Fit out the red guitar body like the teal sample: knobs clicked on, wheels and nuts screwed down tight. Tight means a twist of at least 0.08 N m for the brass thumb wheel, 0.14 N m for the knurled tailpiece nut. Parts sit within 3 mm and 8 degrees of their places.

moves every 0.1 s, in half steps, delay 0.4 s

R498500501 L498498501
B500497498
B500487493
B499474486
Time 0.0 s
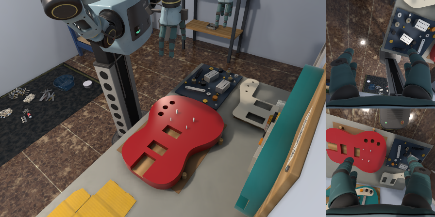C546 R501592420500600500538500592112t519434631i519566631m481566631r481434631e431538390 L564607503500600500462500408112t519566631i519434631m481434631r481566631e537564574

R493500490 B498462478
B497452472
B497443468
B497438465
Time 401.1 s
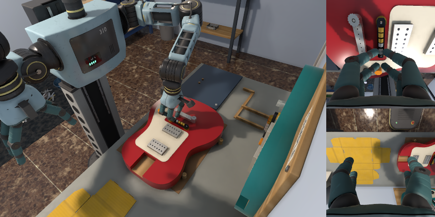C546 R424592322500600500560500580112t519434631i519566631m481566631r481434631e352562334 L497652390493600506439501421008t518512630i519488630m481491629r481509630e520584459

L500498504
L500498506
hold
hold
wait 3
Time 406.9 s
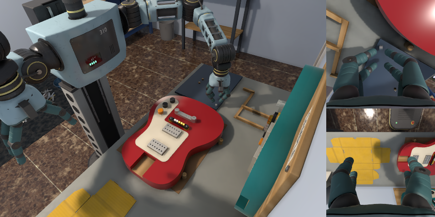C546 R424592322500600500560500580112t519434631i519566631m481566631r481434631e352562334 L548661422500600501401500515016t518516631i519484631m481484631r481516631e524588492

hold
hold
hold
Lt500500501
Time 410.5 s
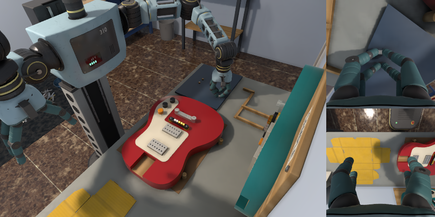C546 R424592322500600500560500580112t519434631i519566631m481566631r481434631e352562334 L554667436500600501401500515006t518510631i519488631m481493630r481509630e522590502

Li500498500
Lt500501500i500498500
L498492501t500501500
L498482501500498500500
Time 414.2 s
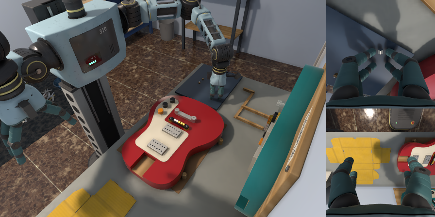C546 R424592322500600500560500580112t519434631i519566631m481566631r481434631e352562334 L549667432499600500484500401019t518518631i519482631m481483631r481518631e522589501

Lt500497499m500504499r500496499
L498496501t500497499i500504498r500497499
L498488501
L497468497
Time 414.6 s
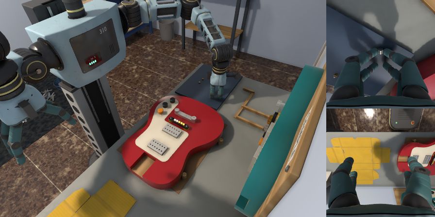C546 R424592322500600500560500580112t519434631i519566631m481566631r481434631e352562334 L549667432499600500484500401008t518512631i519488631m481488630r481512631e522589501

L491446495
L469432478501508502500
L439426456501516502500
L406432431500526504500
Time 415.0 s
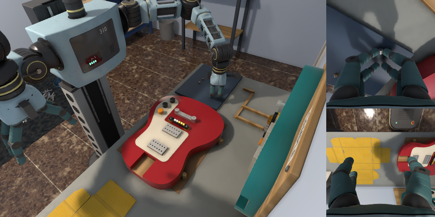C546 R424592322500600500560500580112t519434631i519566631m481566631r481434631e352562334 L549666432498600500484500401007t518512631i519489631m481490630r481509630e522589501

L383442412500532504500
L371456402502534506500e511476417
L363468399502536506500
L362478397502536506500
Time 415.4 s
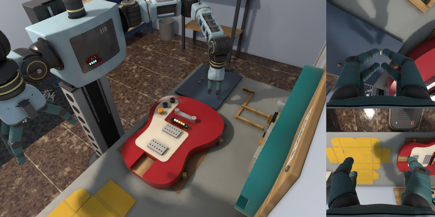C546 R424592322500600500560500580112t519434631i519566631m481566631r481434631e352562334 L541654427498600501478500403007t518512631i519489631m481490630r481509630e523585499

L359486396502538506500
L365494400502536506500
L376504409500534506500
L398516426500526506500
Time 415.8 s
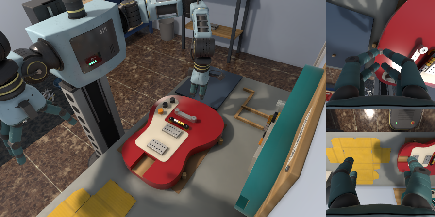C546 R424592322500600500560500580112t519434631i519566631m481566631r481434631e352562334 L520648411496600503459501409007t518512631i519489631m481490630r481509630e524582485

L426524446500520504500
L455524469
L477516486498506501500
hold
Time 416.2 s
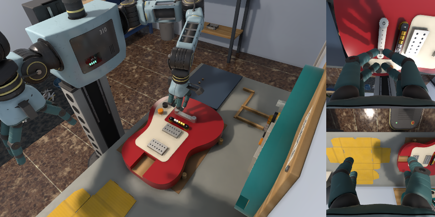C546 R424592322500600500560500580112t519434631i519566631m481566631r481434631e352562334 L500648395494600505443501418007t518512631i519489631m481490630r481509630e522583466

L498502501
hold
hold
hold
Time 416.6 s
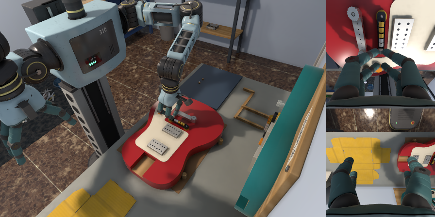C546 R424592322500600500560500580112t519434631i519566631m481566631r481434631e352562334 L495652391493600506439500421007t518512631i519489631m481490630r481509630e520585461

hold
L502500504
hold
hold
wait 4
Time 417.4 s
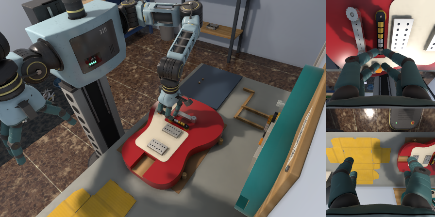C546 R424592322500600500560500580112t519434631i519566631m481566631r481434631e352562334 L495652391493600505439500421007t518512631i519489631m481490630r481509630e520585461

L497502503
L497506503500498500500
L497508503
L499510503
L499510503
L500510504
L500508504
hold
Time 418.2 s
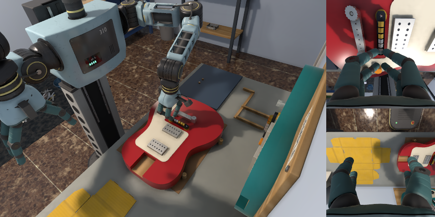C546 R424592322500600500560500580112t519434631i519566631m481566631r481434631e352562334 L495653391493600505439500421007t518512631i519489631m481490630r481509630e520585461

hold
L499502503
hold
L499500503
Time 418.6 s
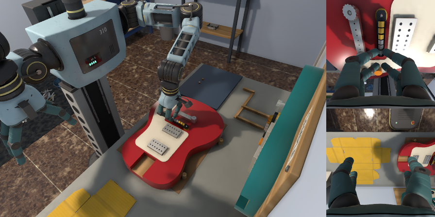C546 R424592322500600500560500580112t519434631i519566631m481566631r481434631e352562334 L495654391493600505439500421007t518512631i519489631m481490630r481509630e520586461

hold
hold
Lt500498500i500501500
Lt500499500i500499500
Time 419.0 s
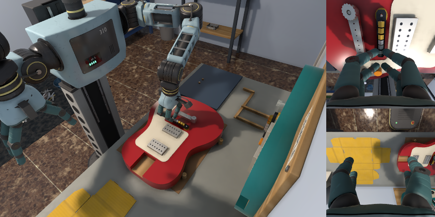C546 R424592322500600500560500580112t519434631i519566631m481566631r481434631e352562334 L495655391493600505439500421007t518512631i519489631m481490630r481509630e520586461

Lt500502500i500498500m500498500r500502500
Lt500504500i500497500m500496500r500504500
hold
Lt500503500i500498500m500497501r500504501
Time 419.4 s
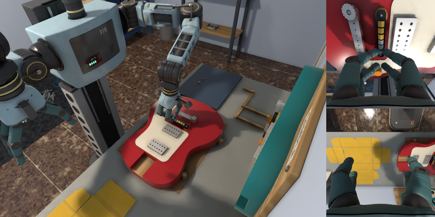C546 R424592322500600500560500580112t519434631i519566631m481566631r481434631e352562334 L495655391493600505439500421007t518512631i519488631m481490630r481509630e520586461

Lm500497501r500504501
Li500499500m500497501
L499496503i500499500
L499488503
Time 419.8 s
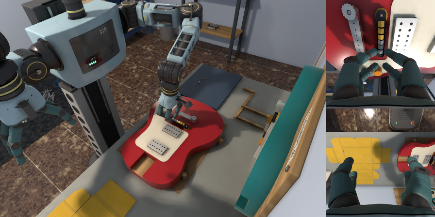C546 R424592322500600500560500580112t519434631i519566631m481566631r481434631e352562334 L495655391493600505439500421014t518515631i519485631m481487630r481513630e520586461

L501476502r500501500
L503462501497500499500
L506460500495500493500
L509464496491502489500
L509476496490502487500
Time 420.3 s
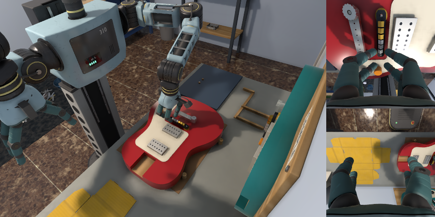C546 R424592322500600500560500580112t519434631i519566631m481566631r481434631e352562334 L495653391493600505439500421016t518516631i519484631m481484631r481516631e520586461

hold
hold
hold
hold
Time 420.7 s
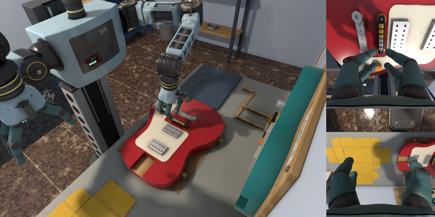C546 R424592322500600500560500580112t519434631i519566631m481566631r481434631e352562334 L496648391498600502439500421016t518516631i519484631m481484631r481516631e521582462

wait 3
Lt500497500i500500501m500500501r500500501
Lt500485501i500504502m500504502r500496502
Lt500467497i500504507m500504507r500496506
Lt500458489i500505507m500500508r500495508
Lt500464486m500499506r500496506
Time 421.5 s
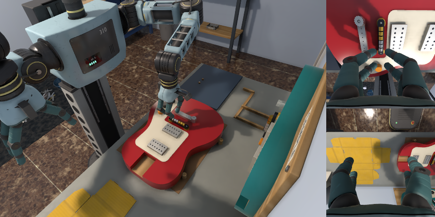C546 R424592322500600500560500580112t519434631i519566631m481566631r481434631e352562334 L496647390500600500439500421016t518516631i519484631m481484631r481516631e521582462

Li500507501m500504502
Lt500478484i500511500
Lt500489491i500508500
Lt496494494i500518495m500508494r500498496
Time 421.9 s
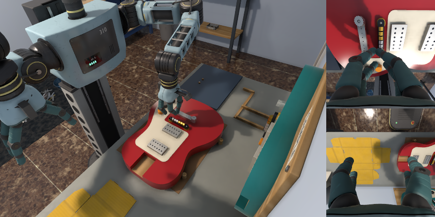C546 R424592322500600500560500580112t519434631i519566631m481566631r481434631e352562334 L496647390500600500439500421000t518491632i519481638m481486637r481514637e521582462

Lt489508500i500518483m500504484r500500485
Lt485517502i500515473m500497474r500501471
Lt488517502i500511469m500494472r500503470
Lt494511501i500504480r500504478
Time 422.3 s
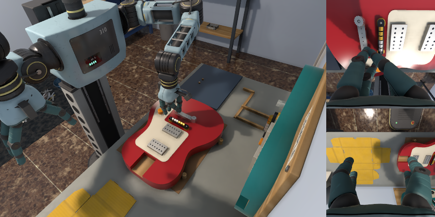C546 R424592322500600500560500580112t519434631i519566631m481566631r481434631e352562334 L496647390500600500439500421000t518480628i519469641m481490639r481510639e521582462

Lt497505500i500502487m500496489
Lt499501500i500500494m500498495
Li500500497
L495500509i500500498m500499499
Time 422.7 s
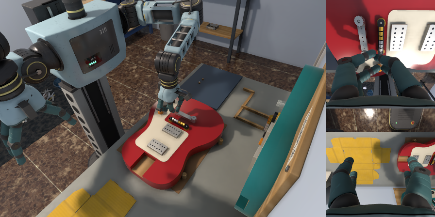C546 R424592322500600500560500580112t519434631i519566631m481566631r481434631e352562334 L496647390500600500439500421000t504495630i519485620m481491617r481509617e521582462

L484498520t499499500
L469502535i500501499
L453506550i500501499e507492521
L449514554t499500501
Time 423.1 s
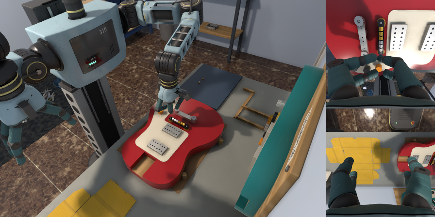C546 R424592322500600500560500580112t519434631i519566631m481566631r481434631e352562334 L496647390500600500439500421000t502499631i519486607m481488606r481512606e521582462

L452516550500498500500t499501501
L464520539
L480522524
L489524511
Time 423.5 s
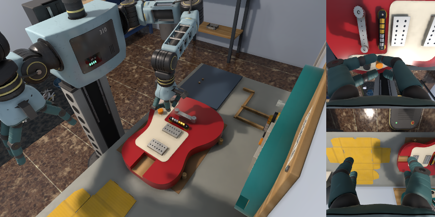C546 R424592322500600500560500580112t519434631i519566631m481566631r481434631e352562334 L492648395500600500439500421000t502498631i519487606m481487606r481513606e522581465

L498524505
L499526503
L500530504
L500532506t500503501
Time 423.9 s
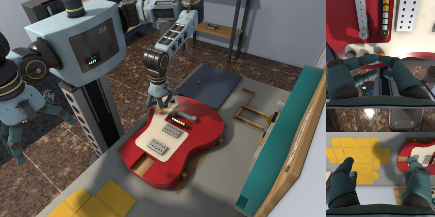C546 R424592322500600500560500580112t519434631i519566631m481566631r481434631e352562334 L486651401500600500439500421000t501499632i519487606m481487606r481513606e522582467

L503532507
Lt500505502
hold
L506526510t499507503
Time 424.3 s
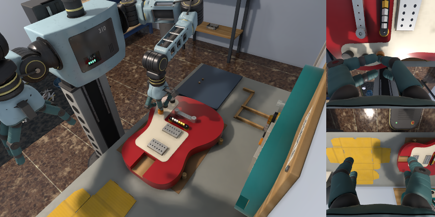C546 R423592322500600500560500580112t519434631i519566631m481566631r481434631e352562334 L485653400500600499439500421000t501496630i519487606m481487606r481513606e522583466

L506518510t499508504
L506510510
L506502508t499508504
L503494507t500509504
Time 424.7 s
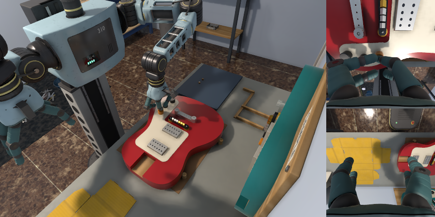C546 R423592322500600500560500580112t519434631i519566631m481566631r481434631e352561334 L485653400501600499439499421000t502494629i519487606m481487606r481513606e522583466

L500486506t500509503
L504480514
L512478530t500505502
L521484545t500496499
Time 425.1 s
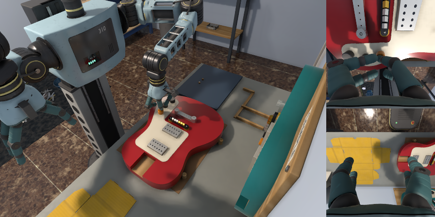C546 R424592322500600500560500580112t519434631i519566631m481566631r481434631e353561334 L486652401500600500439500421000t501499632i519487606m481487606r481513606e522583467

L526496558t500494498
L524508553t500494498
L516518534
L507524517
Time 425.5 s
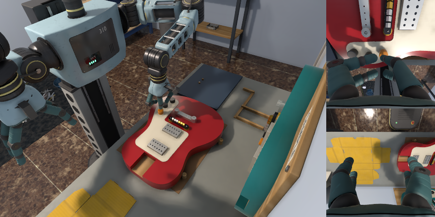C546 R424592322500600500560500580112t519434631i519566631m481566631r481434631e352562334 L488649404500600500439500420003t501506635i519487606m481487606r481513606e523581471

L500526506
L499526503
L500530504
L500532506
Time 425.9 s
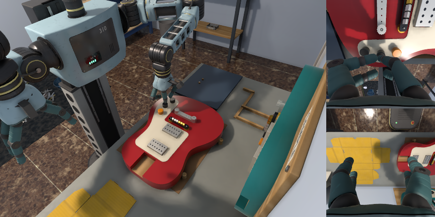C546 R424592322500600500560500580112t519434631i519566631m481566631r481434631e352562334 L491652410500600500439500421000t501500633i519487606m481487606r481513606e524582478

L503532507t500504501
hold
Lt500507503
L506526510
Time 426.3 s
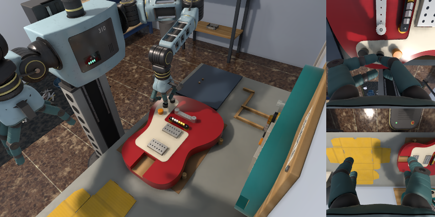C546 R423592322500600500560500580112t519434631i519566631m481566631r481434631e352562334 L490653410501600499439500421000t501494630i519487606m481487606r481513606e524583477

L506518510t500509504
L506510510t500509504
L506502508t500510504
L503494507t500509504
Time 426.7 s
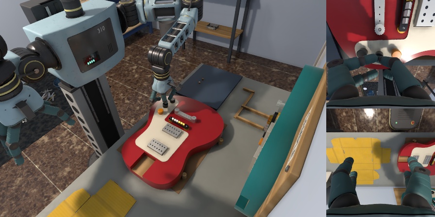C546 R423592322500600500560500580112t519434631i519566631m481566631r481434631e352561334 L490653409501600499439500421000t502494629i519487606m481487606r481513606e524583477

L500486504t500508503
L506480510t500507503
L519478520t500504501
L533484534t500496499e501484549
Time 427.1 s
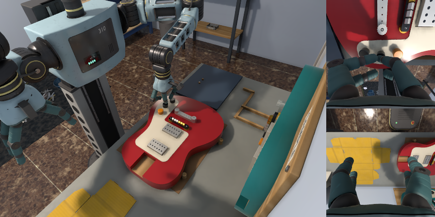C546 R424592322500600500560500580112t519434631i519566631m481566631r481434631e352561334 L491652410500600500439500421000t501499632i519487606m481487606r481513606e524583478

L544496543t500494498e500492558
L540510540
L528518525t500497499
L512524512
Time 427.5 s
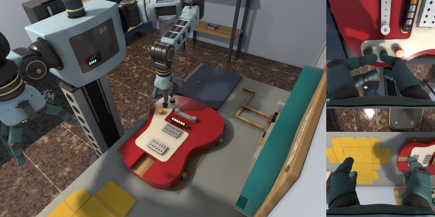C546 R424592322500600500560500580112t519434631i519566631m481566631r481434631e352562334 L492650412500600500439500421003t501506634i519487606m481487606r481513606e524582480

L504526505
L499526503
L500530504
L500532506t500502501
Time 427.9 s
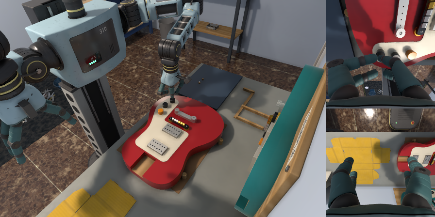C546 R424592322500600500560500580112t519434631i519566631m481566631r481434631e352562334 L498651417500600500439500421000t501500633i519487606m481487606r481513606e524582488

L503532507t500504501
Lt500505502
Lt500507503
L506526510t500508503
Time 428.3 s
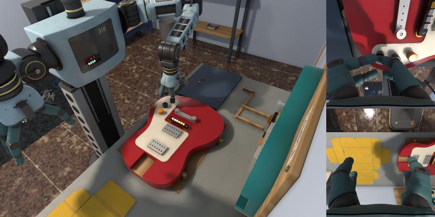C546 R423592322500600500560500580112t519434631i519566631m481566631r481434631e352562334 L498653417500600499439500421000t501496631i519487606m481487606r481513606e524583488

L506520508t500509504
L506512508
L503502507t500509504
L503494507t500507503
L500486504t500507503
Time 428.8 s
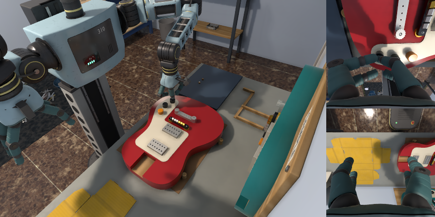C546 R423592322500600500560500580112t519434631i519566631m481566631r481434631e353561334 L498653417501600499439500421000t502496630i519487606m481487606r481513606e524583488

L499484503
L496486502t500502501
Lt500496499
L499496503t500495498
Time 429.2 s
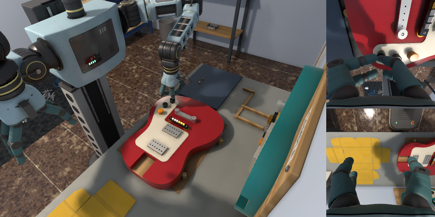C546 R424592322500600500560500580112t519434631i519566631m481566631r481434631e353562334 L499652418500600500439500420000t501501633i519487606m481487606r481513606e524583488

hold
Lt500498499
L501496502
L498482501
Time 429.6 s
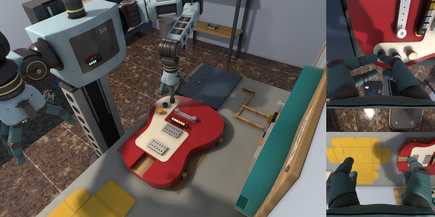C546 R424592322500600500560500580112t519434631i519566631m481566631r481434631e352562334 L498650418500600500439500421001t501504634i519487606m481487606r481513606e524582488

L497464497499500498500
L494434485496500495500
L490408472494500492500
L482386447490500487500e492440456
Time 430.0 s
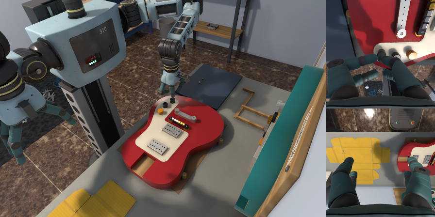C546 R424592322500600500560500580112t519434631i519566631m481566631r481434631e352562334 L499650418500600500439500421000t501500632i519487606m481487606r481513606e524582488

L473380425486500482500
L469388411483500479500
L468402407482502477500
L472426423485502480500
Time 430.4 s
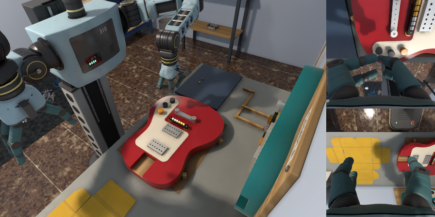C546 R424592322500600500560500580112t519434631i519566631m481566631r481434631e352562334 L498637413504600497439500420000t501500632i519487606m481487606r481513606e524576486

L479448439488500486500
L488470466492500490500
L494486485494500496500
hold
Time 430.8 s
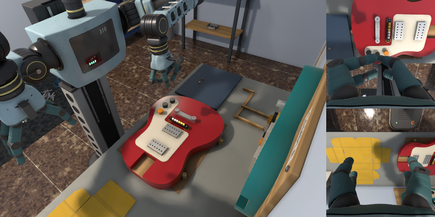C546 R424592322500600500560500580112t519434631i519566631m481566631r481434631e352562334 L493620399515598489439501421000t501500632i519487606m481487606r481513606e520566473

hold
hold
hold
Lt501503501i500499503m500498503r500502503
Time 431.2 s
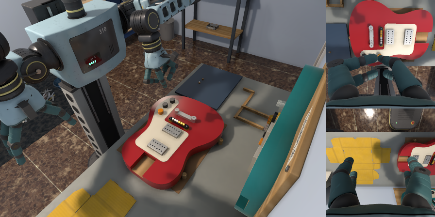C546 R424592322500600500560500580112t519434631i519566631m481566631r481434631e352562334 L492617394519597485439500421000t501500632i519487606m481487606r481513606e519564469

Lt505519505i500489515m500488515r500512515
Lt510541506i500469525m500468525r500532525
Lt513553500i500457522m500457522r500543522
Lt510544495i500462512m500462512r500538512
Lt505528492i500473502m500473502r500527502
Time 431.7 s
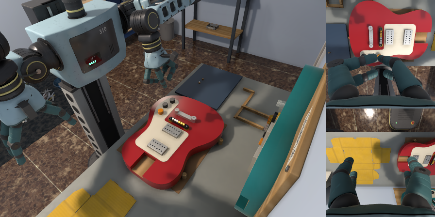C546 R424592322500600500560500580112t519434631i519566631m481566631r481434631e352562334 L492617394519597485439500421005t503505634i519484610m481484610r481516610e519564469

Lt504513495
hold
hold
Lt501501500
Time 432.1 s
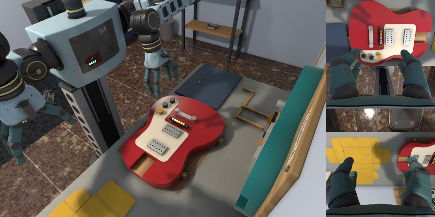C546 R424592322500600500560500580112t519434631i519566631m481566631r481434631e352562334 L492617394519597485439500421104t515560633i519441632m481440632r481560632e519564469

hold
hold
hold
hold
